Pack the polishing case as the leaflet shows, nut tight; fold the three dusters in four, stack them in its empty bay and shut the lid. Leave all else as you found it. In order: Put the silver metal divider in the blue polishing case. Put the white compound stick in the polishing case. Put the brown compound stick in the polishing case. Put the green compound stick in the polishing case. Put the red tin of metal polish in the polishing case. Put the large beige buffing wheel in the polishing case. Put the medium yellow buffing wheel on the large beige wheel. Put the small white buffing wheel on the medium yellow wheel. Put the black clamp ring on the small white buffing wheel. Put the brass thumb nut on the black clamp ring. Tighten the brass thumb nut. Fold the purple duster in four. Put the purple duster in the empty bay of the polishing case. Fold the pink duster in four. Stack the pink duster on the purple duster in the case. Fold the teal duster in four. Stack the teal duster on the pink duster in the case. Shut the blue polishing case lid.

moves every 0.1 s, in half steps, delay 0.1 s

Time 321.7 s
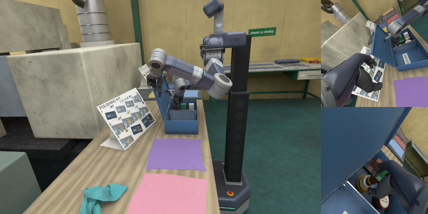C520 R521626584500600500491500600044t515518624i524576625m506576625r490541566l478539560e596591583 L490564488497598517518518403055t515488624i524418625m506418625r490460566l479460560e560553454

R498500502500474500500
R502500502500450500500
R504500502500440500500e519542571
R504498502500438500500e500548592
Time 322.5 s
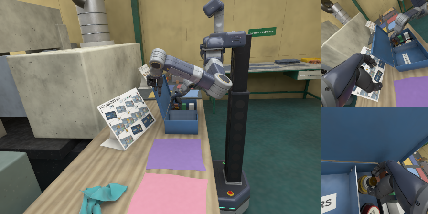C520 R520626584500600501427499568044t515518624i524576625m506576625r490541566l478539560e597604609 L490564488497598517518518403055t515488624i524418625m506418625r490460566l479460560e560553454

R502500502498438500500e486510587
R504498500500438500500
R504500502500440500500
R502498500498438500500
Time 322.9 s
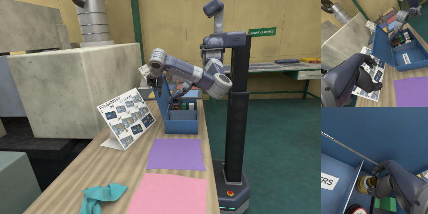C520 R520626584500600501404500527044t515518624i524576625m506576625r490541566l478539560e594607629 L490564488497598517518518403055t515488624i524418625m506418625r490460566l479460560e560553454

R502498502498438500500e515494549
R502498502500438500500
R502500502500438500500
R502500502500438500500
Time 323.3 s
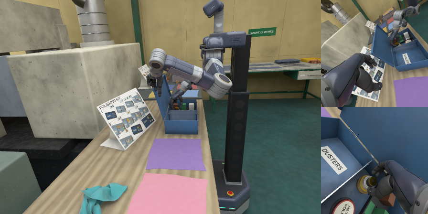C520 R520626584500600501402500480044t515518624i524576625m506576625r490541566l478539560e597606639 L490564488497598517518518403055t515488624i524418625m506418625r490460566l479460560e560553454

R500498504500440500500
R500498502498438500500
R502500502498438500500
R502500502500438502500
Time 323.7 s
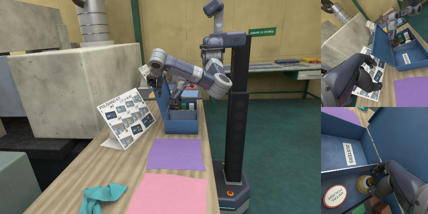C520 R520626584500600500422501438044t515518624i524576625m506576625r490541566l478539560e599606640 L490564488497598517518518403055t515488624i524418625m506418625r490460566l479460560e560553454

R504500502500438500500
R504498500500436500500
R502498500500436500500
R502500500500442500500e461496417
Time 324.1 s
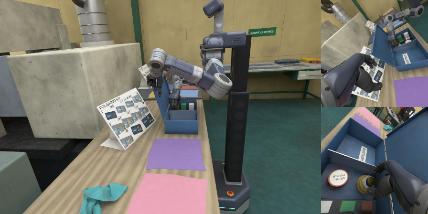C520 R520626584500600500459500409044t515518624i524576625m506576625r490541566l478539560e596607630 L490564488497598517518518403055t515488624i524418625m506418625r490460566l479460560e560553454

R502500502500464500500
R504498502500486500500
hold
hold
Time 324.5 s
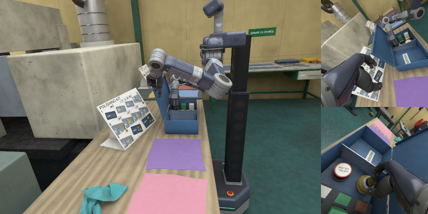C520 R520626584500600500480500402044t515518624i524576625m506576625r490541566l478539560e590606619 L490564488497598517518518403055t515488624i524418625m506418625r490460566l479460560e560553454

hold
R500500500
Rt500504500i500496500m500495500
R502502500t500505500i500495500
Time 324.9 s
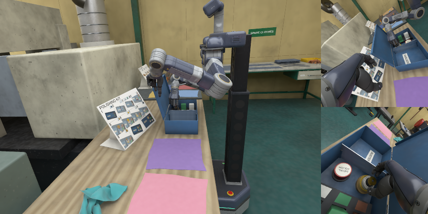C520 R520626584500600500480500402043t515518624i524576625m506576625r490541566l478539560e590606618 L490564488497598517518518403055t515488624i524418625m506418625r490460566l479460560e560553454

R504504502m500495500
Rt500504500i500496500m500495500
R502500502t500504500i500496500m500495500
Ri500496500m500495500
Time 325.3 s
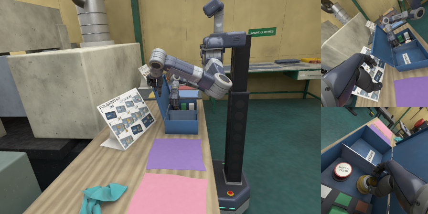C520 R520626584500600500480500402032t515523624i524570625m506569625r490541566l478539560e591606619 L490564488497598517518518403055t515488624i524418625m506418625r490460566l479460560e560553454

Rt500504500i500496500m500495500
Rt500499500i500496500m500495500
Ri500496500m500495500
Ri500495500m500494500
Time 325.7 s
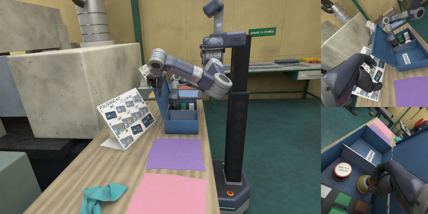C520 R520626584500600500480500402025t515524625i524565625m506563626r490541566l478539560e591606619 L490564488497598517518518403055t515488624i524418625m506418625r490460566l479460560e560553454

Ri500495500m500500499
Rt500503500i499499500m500498499
Rt500508499i499498499m500496498r500500499l501500499
Rt500512498i499497498m500494498r500500497l501500497
Ri499495498
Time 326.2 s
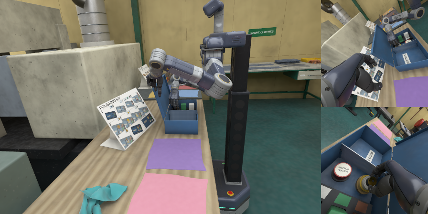C520 R520626584500600500480500402024t515524625i524563626m506562626r490541566l478539559e590606619 L490564488497598517518518403055t515488624i524418625m506418625r490460566l479460560e560553454

Rt501510498i499494499m499493498r500500497
Ri499494499r500500497l501501497
R502500502500502500500t501510497m499492497
R502500502500516500500t501511497i499494498r500500497
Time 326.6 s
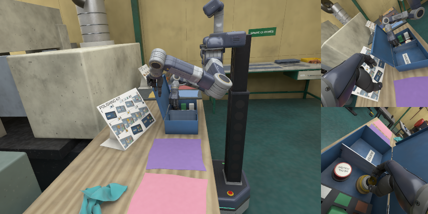C520 R520626584500600500480500402022t515525624i524563626m506561626r490541562l479539556e591606619 L490564488497598517518518403055t515488624i524418625m506418625r490460566l479460560e560553454

R504500502500532500500r500501497l500500498
R504500502500538500500t501512497i499494498l500500498
R502500504500538500500t502514497i499493498r500501497l500500498
R504500504500538502500t502515497m500492497l500501498
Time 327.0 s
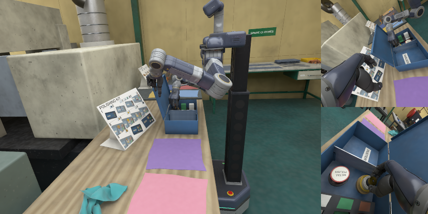C520 R520626584500600500461500408021t515525624i524563625m506561625r490541559l479540553e594607626 L490564488497598517518518403055t515488624i524418625m506418625r490460566l479460560e560553454

R504500504500538502500r500501498
R504500502500538500500t501514497
R504500502500540500500
R504500502500540500500
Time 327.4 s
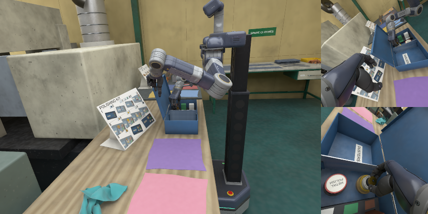C520 R520626584500600500437500422021t515526624i524563625m506561626r490542556l479541551e598606637 L490564488497598517518518403055t515488624i524418625m506418625r490460566l479460560e560553454

R504500502500538500500
R504500502500538500500
R504500502500538500500
R504500502500538500500
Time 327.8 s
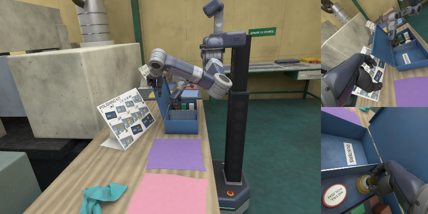C520 R520626584500600500417500444021t515526624i524563625m506561626r490542556l479541551e599605642 L490564488497598517518518403055t515488624i524418625m506418625r490460566l479460560e560553454

R504500502500538500500
R504500502500538500500
R504500502500538500500
R504500502500538500500
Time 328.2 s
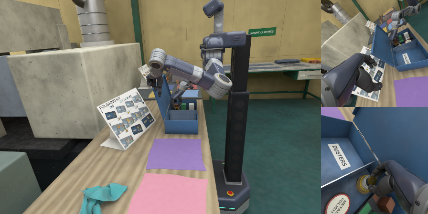C520 R520626585500600500405500470021t515526624i524563625m506561626r490542556l479541551e598605642 L490564488497598517518518403055t515488624i524418625m506418625r490460566l479460560e560553454

R504500502500538500500
R504500502500538500500
R504500502500540500500
R504500502500538500500
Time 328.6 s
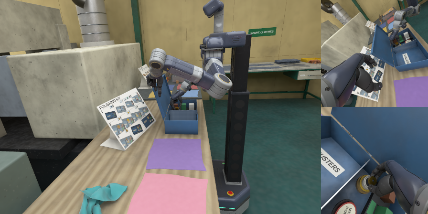C520 R520626585500600500400500499021t515526624i524563625m506561626r490542556l479541551e596606638 L490564488497598517518518403055t515488624i524418625m506418625r490460566l479460560e560553454

R504500502500538500500
R506500502500538500500
R506500502500538498500
R504500500500538498500
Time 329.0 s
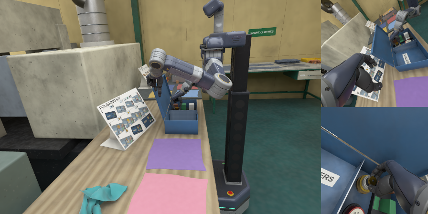C520 R520626585499600500404499528021t515526624i524563625m506561626r490542556l479541551e594607632 L490564488497598517518518403055t515488624i524418625m506418625r490460566l479460560e560553454

R504500500500538500500
R506500500500538500500
R504500500500538500500e495498454
R504500500500538500500
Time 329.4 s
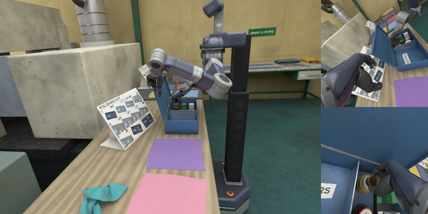C520 R521626585499600500416500555021t515527624i524563626m506561626r490542556l479541551e592607624 L490564488497598517518518403055t515488624i524418625m506418625r490460566l479460560e560553454

R506500500500536500500
R504500502500536498500
R504500500500538498500
R504500500500538500500
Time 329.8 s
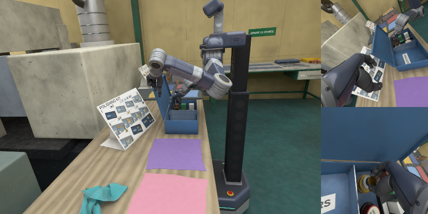C520 R521626585500600500435500576021t515526624i524563625m506561626r490542556l479541551e591606615 L490564488497598517518518403055t515488624i524418625m506418625r490460566l479460560e560553454

R504498500500538500500
R504498502500538500500e501484446
R504500500500536500500e514480439
R504500500500522500500
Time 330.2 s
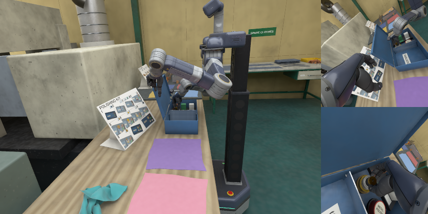C520 R521626585500600501460499592021t515526625i524563625m506561626r490542556l479541551e589603605 L490564488497598517518518403055t515488624i524418625m506418625r490460566l479460560e560553454

hold
hold
R502500500498500500500t501510497i499493498m500494497l500501500
R500500498t500503499i500498499m500498499
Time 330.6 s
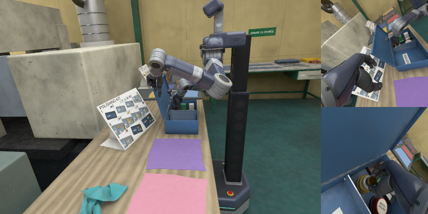C520 R521626585500600501469499595021t515526624i524563626m506561626r490542556l479541551e590602601 L490564488497598517518518403055t515488624i524418625m506418625r490460566l479460560e560553454

R498498496t500499500i500501500m500501500l500499500
R498498496498498500500t500498500i500502500m500502500l500499500
Rt500497500i500503500m500502500
R498500498498494500500t500495500i500504500m500503500
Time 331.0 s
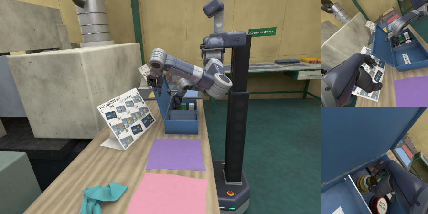C520 R521626584500600500470500595025t515525624i524566626m506564626r490542556l478541551e590601600 L490564488497598517518518403055t515488624i524418625m506418625r490460566l479460560e560553454

R498500498500472500500t500490500i500511499m500514499r500500503l501499503
R500500500500448500500t500494500m500515498r500499504
R502498502500438502500i499506500r500498507l501499506
R502498504498438502500m500502500
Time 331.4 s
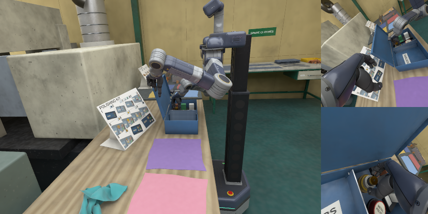C520 R520626584500600500446500584045t515517624i524576625m506578625r490541559l479540554e591603605 L490564488497598517518518403055t515488624i524418625m506418625r490460566l479460560e560553454

R502498502498438500500m500497500r500499505e501514576
R502500502500438500500m500496501r500500502l500500502
R502500502500438500500r500500502l500500502
R502498500500436500500
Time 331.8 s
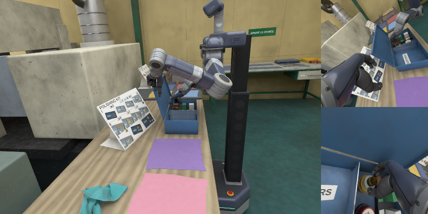C520 R520627584500600500413500550045t515517624i523576626m506577625r490540565l479539558e592607622 L490564488497598517518518403055t515488624i524418625m506418625r490460566l479460560e560553454

R502498502498438502500
R504500502498438502500
R502500502500438500500
R502498502500438500500
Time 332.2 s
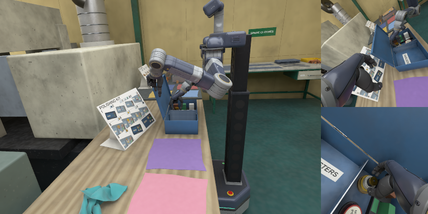C520 R520626584500600500400500504044t515517624i523576626m506576626r490540566l479539559e595606635 L490564488497598517518518403055t515488624i524418625m506418625r490460566l479460560e560553454

R502498502498438500500
R502500502498438502500
R502500502500438502500
R502498502500438500500
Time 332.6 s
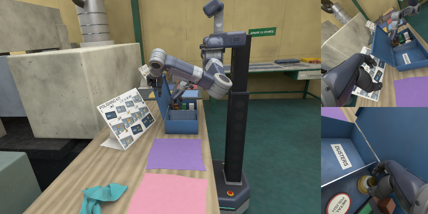C520 R520626584500600500409500458044t515517624i523576626m506576626r490540566l479539559e598605642 L490564488497598517518518403055t515488624i524418625m506418625r490460566l479460560e560553454

R502500502500438500500
R502500502498436500500
R502500500498436500500
R502498500500436502500
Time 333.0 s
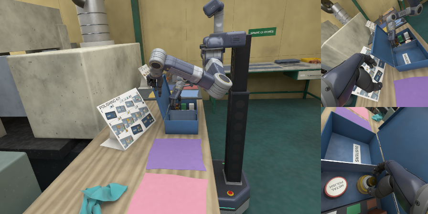C520 R520626584501600500438500421044t515517624i523576626m506576626r490540566l479539559e598606637 L490564488497598517518518403055t515488624i524418625m506418625r490460566l479460560e560553454

R504498502500436502500
R504498502500442500500e464498411
R502498500500464500500
R502500500500486500500
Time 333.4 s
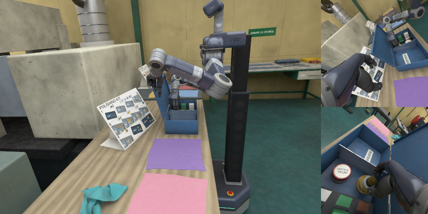C520 R520626584500600499477499403044t515517624i523576626m506576626r490540566l479539559e592607621 L490564488497598517518518403055t515488624i524418625m506418625r490460566l479460560e560553454

hold
hold
hold
hold
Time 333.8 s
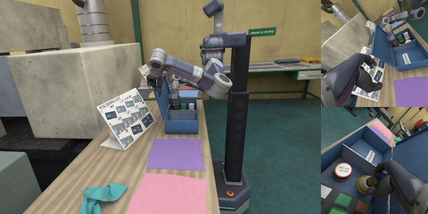C520 R520626584500600499480500402044t515517624i523576626m506576626r490540566l479539559e591606618 L490564488497598517518518403055t515488624i524418625m506418625r490460566l479460560e560553454

Rt500504500i500495500m500495500
Rt500505500
Ri500495500m500494500
Rt500504500i500494500m500494500
Rt500504500i500495500m500494500
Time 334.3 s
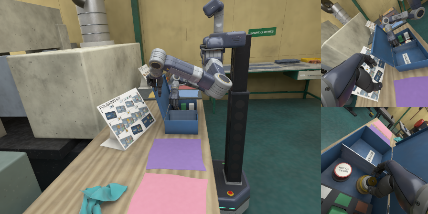C520 R520626584500600500480500402035t515521624i523571626m506571626r490540566l479539559e591606618 L490564488497598517518518403055t515488624i524418625m506418625r490460566l479460560e560553454

Rt500504500i500494500m500494500
Rt500504500i500494500m500494500
Rt500504500i500494500m500494500
Rt500501500i500499500m500499500
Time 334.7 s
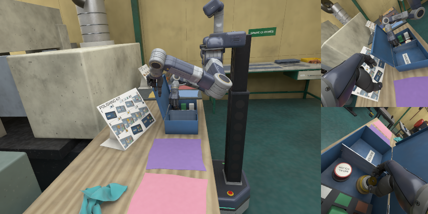C520 R520626584500600500480500402025t515525624i523565626m506564626r490540566l479539559e591606618 L490564488497598517518518403055t515488624i524418625m506418625r490460566l479460560e560553454

Rt500506498i500497498m500497498
Rt501512497i499495498m500495497r500500497l500500498
Rt501515496i499493498m500493497l501500497
hold
Ri499492498m500493497r500500497l501501497
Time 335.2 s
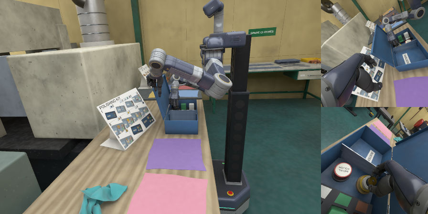C520 R520626584500600500480500402022t515526624i524564625m506563625r490540564l479539558e591606618 L490564488497598517518518403055t515488624i524418625m506418625r490460566l479460560e560553454

Rt501514497
Rr500500497l500500498
Rr500500497l500500498
R504498500500502500500
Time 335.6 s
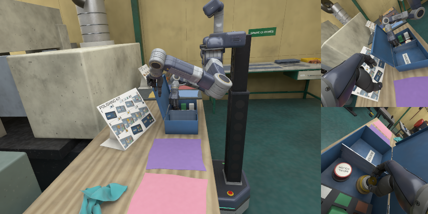C520 R520626584500600500480500402022t515526624i524564625m506563625r491540560l479540554e591606618 L490564488497598517518518403055t515488624i524418625m506418625r490460566l479460560e560553454

R504498500500516500500r499501497l500501498
R504498502502530500500
R502498502500536502500
R502500502500538502500t503514497r500501499l500501499
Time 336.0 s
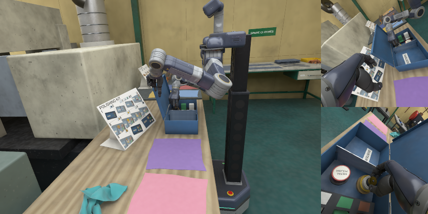C520 R520626584500600501465501406022t514526624i524563625m507563625r490541557l479541552e593607623 L490564488497598517518518403055t515488624i524418625m506418625r490460566l479460560e560553454

R502498502500540500500
R502498502500540500500
R502500502500538500500t504514496r500501499
R504500502500538502500
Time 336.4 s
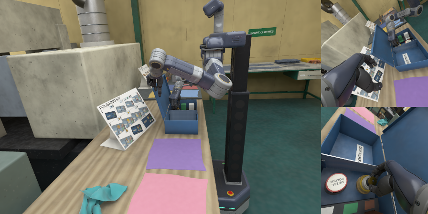C520 R520626584500600501439501421022t514527624i524564625m507563625r490541557l478542551e597607635 L490564488497598517518518403055t515488624i524418625m506418625r490460566l479460560e560553454

R504498502500538502500
R504498502498538500500
R504500502498538500500
R504498502500538500500
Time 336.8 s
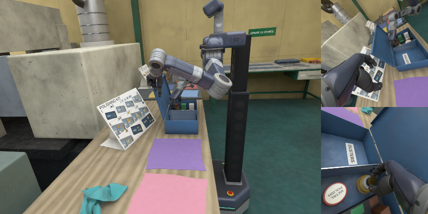C520 R520626584500600500419500441022t514527624i524564626m507563625r490542556l478542551e598605642 L490564488497598517518518403055t515488624i524418625m506418625r490460566l479460560e560553454

R504498502500540500500
R504500502500540500500
R504498502500538500500
R504498502500538500500t504513497i498491498r500501500
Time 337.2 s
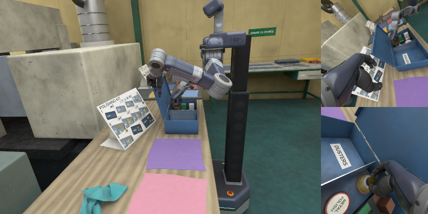C520 R520626585500600500406500467022t515527624i524564626m507563625r490542556l478542551e598605644 L490564488497598517518518403055t515488624i524418625m506418625r490460566l479460560e560553454

R504500502500538500500
R504498502500538498500
R504498502500538498500
R504500502500538500500
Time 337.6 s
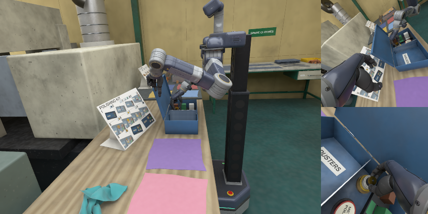C520 R520626585500600500400500495022t516527624i524565626m507563625r490543556l478542551e597606640 L490564488497598517518518403055t515488624i524418625m506418625r490460566l479460560e560553454

R504500500502538500500
R504500500502538500500
R504498502500538500500
R504500502500538498500
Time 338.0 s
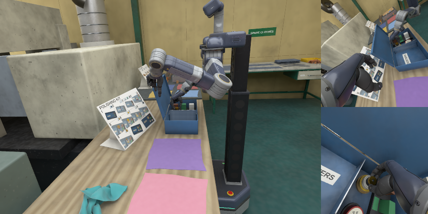C520 R520626585499600500403499524022t516527624i524565626m507563625r490543556l478542551e595607634 L490564488497598517518518403055t515488624i524418625m506418625r490460566l479460560e560553454

R504500500500538498500
R506498500500538500500
R506498500500538500500
R504500500500538500500e497496454
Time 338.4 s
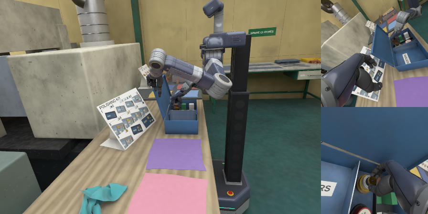C520 R521626585500600500414500551022t517527624i524565626m507563625r490543556l478542551e592607626 L490564488497598517518518403055t515488624i524418625m506418625r490460566l479460560e560553454

R504500500500538500500t501513496i498489496m499494498
R506498500500538500500
R504498502500538498500
R504500502500538498500
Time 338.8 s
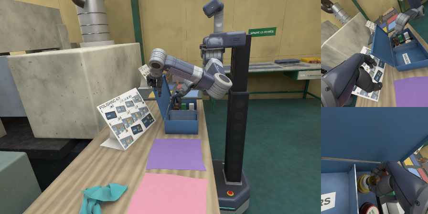C520 R521626585499600500432499574021t516528624i524565626m506562625r490543556l478542551e592606617 L490564488497598517518518403055t515488624i524418625m506418625r490460566l479460560e560553454

R504498500500538500500
R504498500500538500500
R504498502500538500500e499486450
R504498502498536500500e510482444
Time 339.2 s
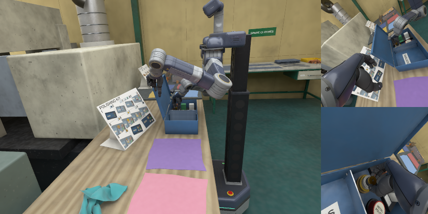C520 R521626585500600501456499590021t516527624i524565626m506562625r490543556l478542551e589604608 L490564488497598517518518403055t515488624i524418625m506418625r490460566l479460560e560553454

R504498500498522500500
hold
R504498502
hold
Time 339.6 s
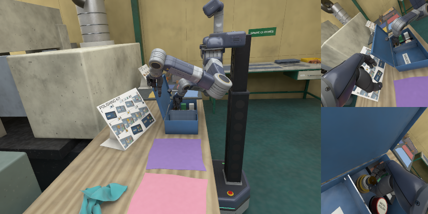C520 R521626585500600500469500595021t516527624i524565626m506562625r490543556l478542551e591602601 L490564488497598517518518403055t515488624i524418625m506418625r490460566l479460560e560553454

Rt500510498i499492498m500497499
R502498500t500503500i500497500m500499500
R500498498500500498500t500499500i500501500m500501500
R498500496t500498500i500502500m500502500
R498500496500498500500t500497499i499503499m500503499
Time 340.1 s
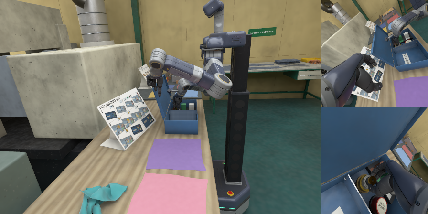C520 R521626584501600500470500595024t516526624i524567626m506563626r490543556l478542551e590602600 L490564488497598517518518403055t515488624i524418625m506418625r490460566l479460560e560553454

R498500498t500495500i499503500m500504500
R498500500500494500500t499491500i499510499m500513499r500499502l500499501
R500500502500474500500t499494501m501514500r500498506l501498505
R502500502500452500500i500506499m501512499r500499504l500499504
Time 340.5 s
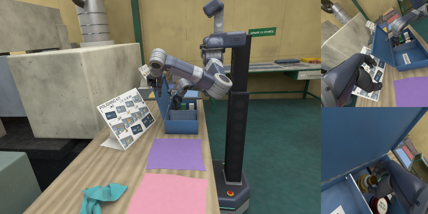C520 R520626584501600501465500594038t516520624i523573625m506572625r490542557l478541552e590601600 L490564488497598517518518403055t515488624i524418625m506418625r490460566l479460560e560553454

R502498502498442500500i500501500m501502500r500499503l500499503
R502498504498442500500r500500502l500500502
R502498502500440502500m500497501e501514574
R502498502500440502500r500500502
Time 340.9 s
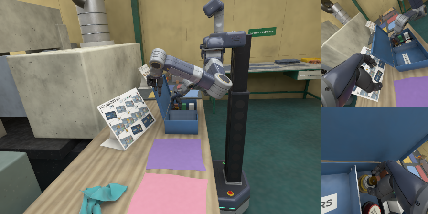C520 R520626584501600500429500571045t515518625i523577625m507578625r490541562l478540556e592605612 L490564488497598517518518403055t515488624i524418625m506418625r490460566l479460560e560553454

R502500502500442500500m500499500r500500502l500500502
R502500500498442500500
R504500500498440500500r500500502
R504498502500440500500l500500501
